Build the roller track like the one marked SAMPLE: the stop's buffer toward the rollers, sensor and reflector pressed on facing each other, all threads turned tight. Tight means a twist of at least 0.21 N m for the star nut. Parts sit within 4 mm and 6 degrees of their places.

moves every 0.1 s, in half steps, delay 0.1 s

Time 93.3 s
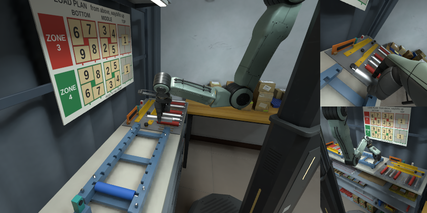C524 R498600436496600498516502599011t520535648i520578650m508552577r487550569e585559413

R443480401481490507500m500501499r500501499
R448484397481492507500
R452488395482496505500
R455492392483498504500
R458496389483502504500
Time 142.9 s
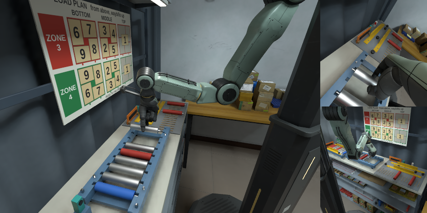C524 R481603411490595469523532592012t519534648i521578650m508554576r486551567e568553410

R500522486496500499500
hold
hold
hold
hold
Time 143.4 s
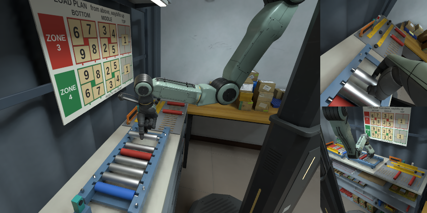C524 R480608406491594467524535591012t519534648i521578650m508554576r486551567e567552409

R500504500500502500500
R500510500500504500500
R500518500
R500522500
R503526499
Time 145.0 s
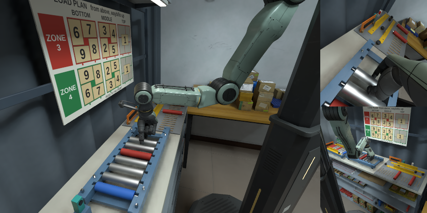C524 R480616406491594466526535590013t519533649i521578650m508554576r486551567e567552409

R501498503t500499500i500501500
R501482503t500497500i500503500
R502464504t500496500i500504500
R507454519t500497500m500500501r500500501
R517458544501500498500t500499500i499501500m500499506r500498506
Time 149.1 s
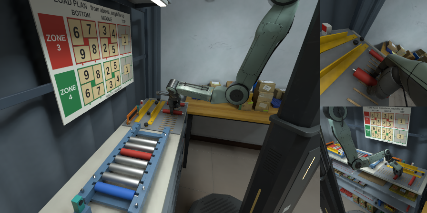C524 R523623502501600504526496597013t519533649i520579651m508552589r486548580e592559425

Rt501515496i502484495m500500496r500500496
Rt501517495i502484495m500500496
R498496499t502518495i503483495m500500496r500500497
R494480491497500501500m500500496r500500497
R489460481496498502500m500500496r500500497
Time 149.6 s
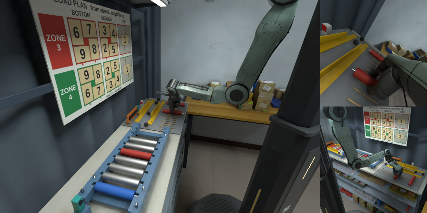C524 R523622502501600503526497597012t519534649i521577650m508553584r486548575e592559425

R476450456493498503500i502483495m500500496r500501497
R464446431490498505500m500500496r500501497
R455448416488496507500
R451456411488496507500m500501497r500501497
R450462408486498507500
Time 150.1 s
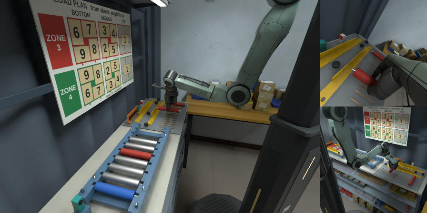C524 R515610488497600497524504597012t519534649i521577650m508553578r486549571e591559423

R450466405486498507500
R449470402486498507500r500502499
R449474402486500507500
R450478401486500507500
R450480401486500507500
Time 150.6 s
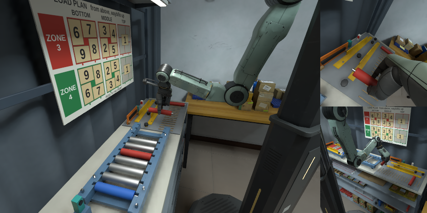C524 R500602462490598486522516596012t519534649i521577650m508554576r486552568e586559420

R451484399487500506500
R452488397488502504500
R455492397486502503500
R459500397484500499500
R472518410485500493500
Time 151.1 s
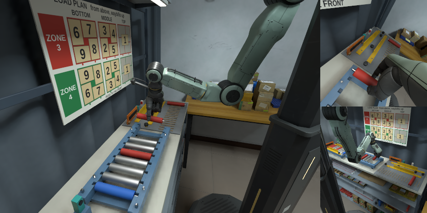C524 R486598430485595474522529593012t519534649i521577650m508554576r486552568e576556415

R486534429488500490500
R496542459492500490500
R500540488
R502524501
hold
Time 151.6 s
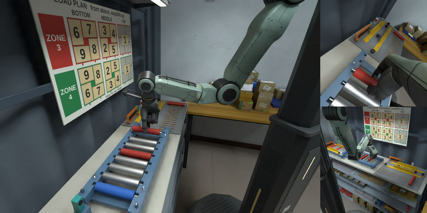C524 R483607417492594467524534591012t519534649i521577650m508554576r486552568e570554412

hold
R500498500
hold
hold
hold
R500502500500502500500
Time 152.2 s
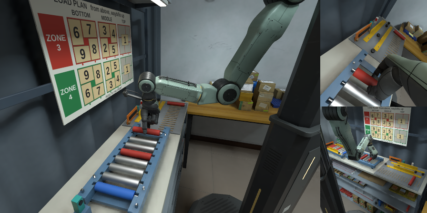C524 R483608417491594467524534591012t519534649i521577650m508554576r486552568e570554412

R500508500500504500500
R500516500
R501524498
R503526499
R502524501
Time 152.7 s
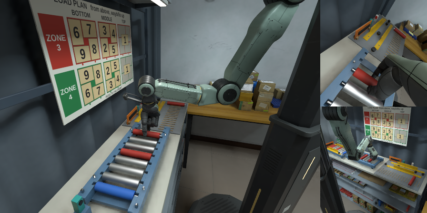C524 R483611417491594467526534591012t519534649i521577650m508554576r486552568e570554412

R502518501
R500512500
hold
hold
hold
R500502500t503513497i502487497
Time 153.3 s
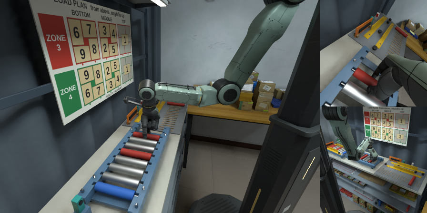C524 R483616417490594467526534591012t519534649i521577650m508554576r486552568e571554412

R500502500497500501500t501504499i501496499
Rt500499500i500501500
R500502500501500498500
R502502501i500501500
R502498501t500499500i500501500
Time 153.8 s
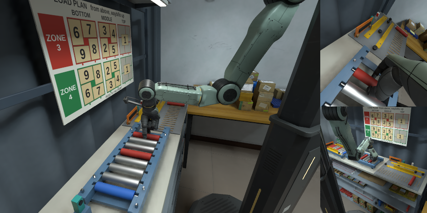C524 R483616417491594467526534590015t520532649i521578650m508554576r486552568e570554412

R501480503t500497500i500503500
R501462506t500495500i499505500m500499504r500498503
R507456522t500497500m500499508r500497507
R518458543503500499500t500500499i499502500m500498509r500497508
R529474576t500501500m499500507r500499507
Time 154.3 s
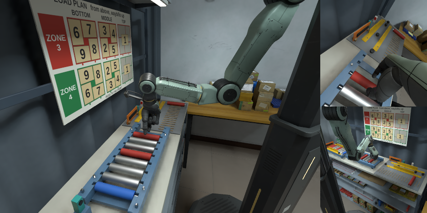C524 R484608421491594467526534591021t519528649i520584651m508552582r487549573e571554413

R539490604506498499500t500501500m499500505r500500505
R545498615507498497500m500500503r500500503
R546498616508498498500m500501502
R546496613508498498500
R546496613511500498500m500501501
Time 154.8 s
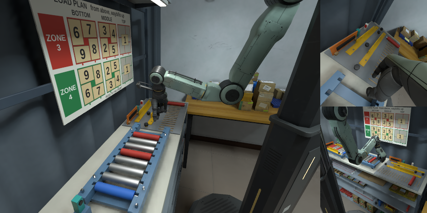C524 R495606447492595471525530592020t520529648i520584651m508552588r487549579e579557420

R546496613512500496500
R546498616512498496500
R545498615514498497500
R547498614514500497500
R546498613516500498500
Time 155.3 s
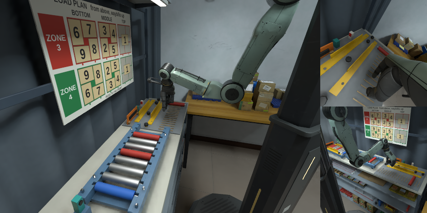C524 R509605481496598481524519595020t520529648i520584651m508553589r487549579e585558425

R547500614517500496500
R546504613517500496500
R545508615517502496500
R543516614517502496500
R542522611517500496500
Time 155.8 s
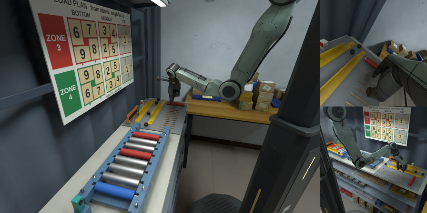C524 R523606513499600494525507597020t520529648i520584651m508553589r487549579e587557432

R538530606514500497500
R532534597513502499500
R523530575
R515524550
R507514526
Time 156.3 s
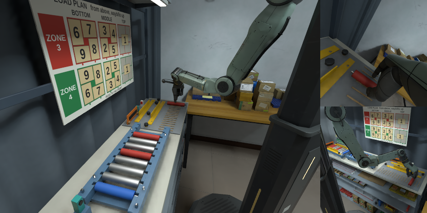C524 R532614538501600502526498597020t520529648i520584651m508553589r487549579e585555441

hold
R498500499503500499500
hold
hold
hold
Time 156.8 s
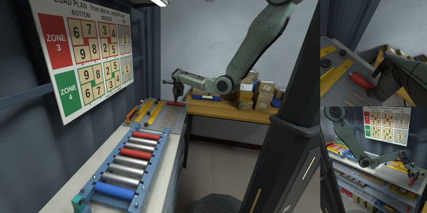C524 R533615540501600503526497597020t520529648i520584651m508553589r487549579e585554442

R500510500
R499522497500498500500
R498528499
R500530500
R500524500
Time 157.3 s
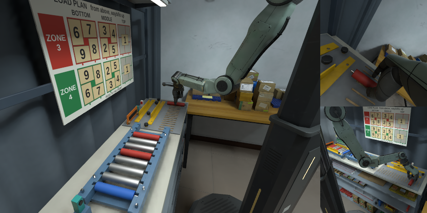C524 R533620540501600503525497597020t520529648i520584651m508553589r487549579e585554442

R501516498
R500508500
hold
hold
Rt500501500i500496499
Rt500505500i501493499
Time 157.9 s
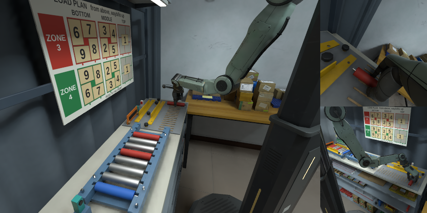C524 R533623540501600503525497597020t520529648i520584651m508553589r487549579e584554443

Rt500508500i501493500
Rt500510500
Rt500501499i500498499
Rt501506498i501491497m500500498r500500498
Rt501512496i502485495m500500496r500500496
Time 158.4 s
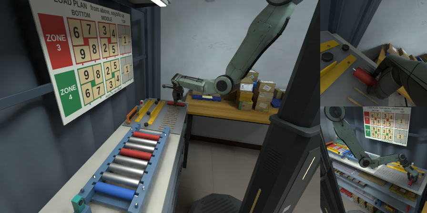C524 R533623540501600503525497597013t520533649i521579650m508553589r487549579e584554443

Rt501514496i502485496
R499496497t501515496i502485496m500500496r500500497
R497480486499500502500m500500496r500500497
R492462471496500502500m500500496r500500497
R484452444494500501500m500500496r500501497
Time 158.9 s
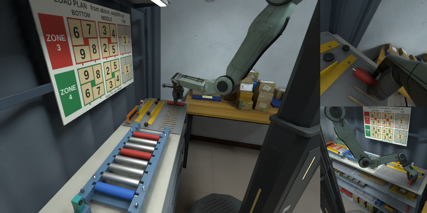C524 R532620538500600502525498597012t520534648i521577650m508553583r487549573e585555442

R475450414493498503500m500500496r500501497
R467454400491498503500
R463456395488498504500m500500497r500501497
R461460396488498504500
R459464395489498502500m500501498r500501498
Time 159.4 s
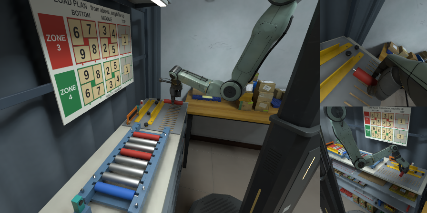C524 R524608513497600495524505597012t519534648i521577650m508553577r486550569e589558432

R455468392489498502500
R454470391489500502500
R452476390489500502500
R451482392487498501500
R449486391487498501500
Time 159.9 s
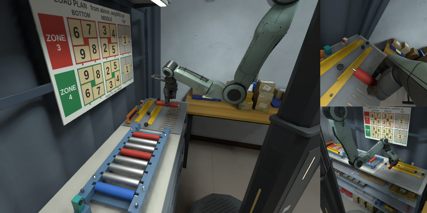C524 R512600486495599488523513596012t519534648i521577650m508554576r486551568e588559425

R448490392489500502500
R448496392487500501500
R449504391487500501500
R449510391487500501500
R451518392487500501500
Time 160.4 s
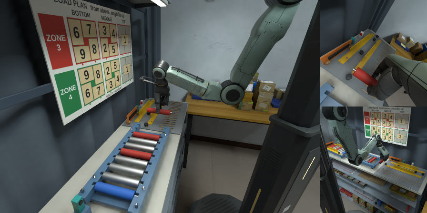C524 R497599453493597478523523595012t519534648i521577650m508554576r486551568e581557421

R456524400484502502500
R462528411484502502500
R474528433490502501500
R484526459493502500500
R493516481
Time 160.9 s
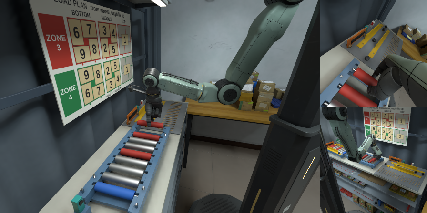C524 R487606430492595469524532592012t519534648i521577650m508554576r486551568e574555416

hold
hold
R502498501499500502500
hold
hold
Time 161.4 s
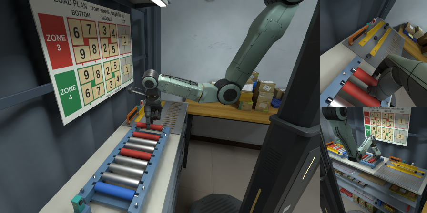C524 R486608428491594467524534591012t519534648i521577650m508554576r486551568e573555416

hold
R500504500
R498510499500502500500
R498516499
R500522500
R500526500
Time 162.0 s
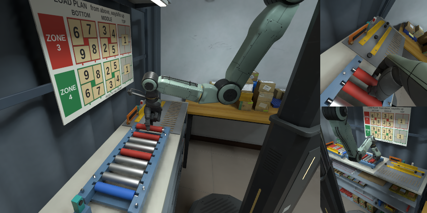C524 R486611428491594467525534591012t519534648i521577650m508554576r486551568e573555416

R502524501
R500518500
R500512500
R500504500
hold
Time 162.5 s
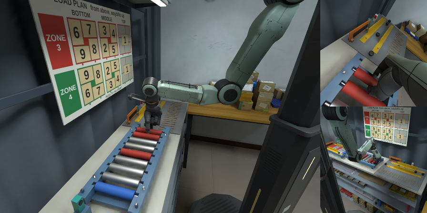C524 R486616428491594467525534591012t519534648i521577650m508554576r486551568e574555416

hold
R502502501t501508498i501492498
R500502500497500501500t501500500i500499500
R500502500500500500500t500499500i500501500
hold
Rt500499500i500501500
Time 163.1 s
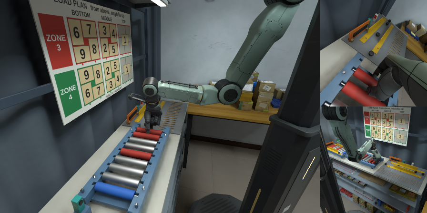C524 R486616428491594467525534591015t519532648i520579650m508554576r486551568e574555416

R502498501i500501500
R502486501t500498500i500503500
R502472501t500498500
R499456502
R500450500m500499505r500498505
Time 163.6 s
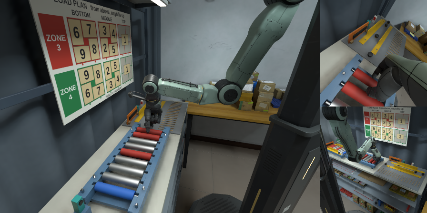C524 R486613429491594467525534591018t519530648i520581650m508554576r486551568e574555416

R500468500i499501500m500498509r500497507
R500490500m500498509r500498508
Rm500500507r500500506
Rr500500505
Rm500500503r500500503
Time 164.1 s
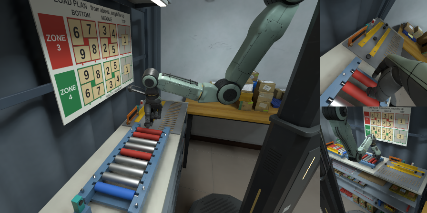C524 R486606429491594467525534591019t519530648i520583650m508552587r487548577e573555416

Rt500499501i500502501
Rt500491502i501511502m499502510
Rt500477502i503524502m498514538
Rt500466499i507533499m498545555
Rt500468497i508528497m499560546
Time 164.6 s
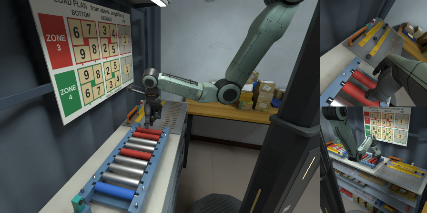C524 R486606429491594467525534591037t519519651i521596652m507554605r487548579e573555416

Ri507517497m502552520
Rm502530503
Rm502515500
Ri501500500
Rm500503500
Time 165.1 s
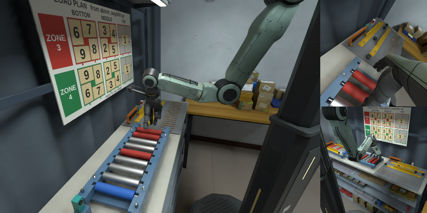C524 R486606429491594467525534591115t519487647i530626649m508624650r487548579e573555416

hold
R502500508500504500500t500507501i500495501m500497500
R503500525500516500500t500511501i500491501m500494500
R501498546499528502500t500512501i500489501m500491500
R502494563499540502500t500511500i500490500m500490500
R502492578499548502500t500510500i500490500m500490500
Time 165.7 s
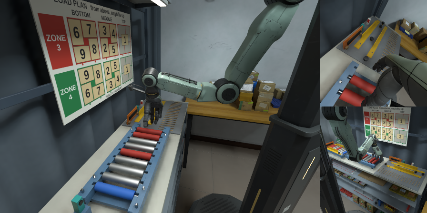C524 R486606432488594468532535588104t519496649i531617650m508621650r487548579e572555417

R501494587501552503500t500510500i500490500m500489500
R501498594501552503500t500511500i500490500m500489500
R502502599499552502500t500511500i500490500m500489500
R503504605500554500500t500510500i500490500m500490500
R505506606501554498500t500509500i500490500m500490500
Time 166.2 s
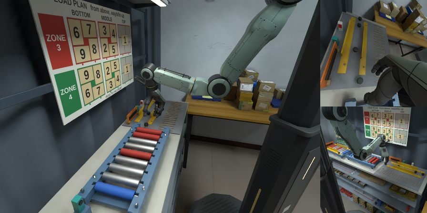C524 R486605459471593477571537560066t519515649i531599650m508601650r487548579e566551427

R507508607501552498500t500508500i500490500m500489500
R508512605501552498500t500509500i500489500m500489500
R509514604501552498500t500509500i500489500m500489500
R513514604501554498500t500510500m500490500
R515516598501552498500t500504500i500494500m500494500
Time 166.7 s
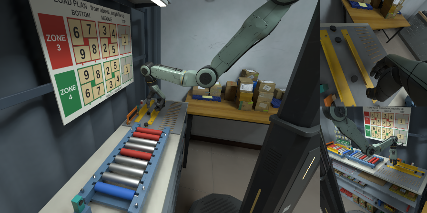C524 R488608489465593494592536518035t519529649i531582651m508584650r487548579e557543442

R516516589499548497500t500504500m500495500
R515514572498540499500t500503499i500497499m500498499
R512510551500530500500t501512497i499494498m500494498r500501498
R508506529501518498500t500502500i500500499m500499500r500500501
R504502512501508498500t500504499i500498499m500498499r500500499
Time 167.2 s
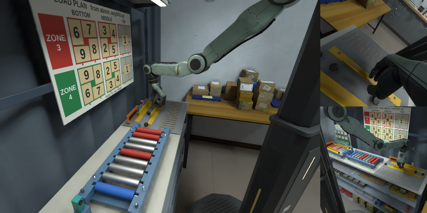C524 R493613512466594508591535478017t520538648i530574649m508575649r487548579e550530459

Rt500496501i501503501m500502501r500500501
hold
Ri500502501r500500501
hold
hold
R501510498t500502500i500497500m500497500
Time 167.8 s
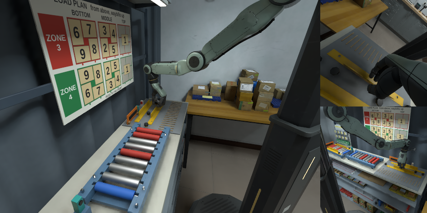C524 R493613513467594509591534475019t520537648i531576650m508576650r487549580e549528460

R501522498t500504500i500495500m500495500
R500528500i500494500m500495500
R500528500t500504500i500494500m500495500
R500524500t500503500i500494500m500495500
R500516500t500503501i500494500m500495500
